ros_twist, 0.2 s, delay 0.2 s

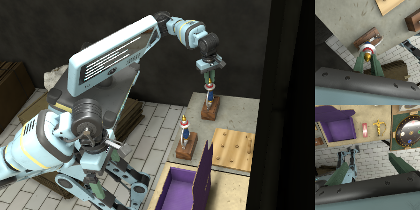R 289 -422 489, 0 0 -100, 0 -100 0, 110. L 456 371 204, -1 1 -100, -80 -60 0, 19. Base. Camera 634 -895 1187, -26 71 -65, 96 23 -13

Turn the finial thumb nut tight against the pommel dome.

right_twist: {linear: {x: 0.000, y: 0.000, z: 0.000}, angular: {x: 0.00, y: 0.00, z: 0.00}}
right_gripper: {position: 0.110}
left_twist: {linear: {x: 0.003, y: -0.002, z: 0.000}, angular: {x: -0.02, y: 0.01, z: -1.99}}
left_gripper: {position: 0.011}
cmd_vel: {linear: {x: 0.000, y: 0.000}, angular: {z: 0.00}}
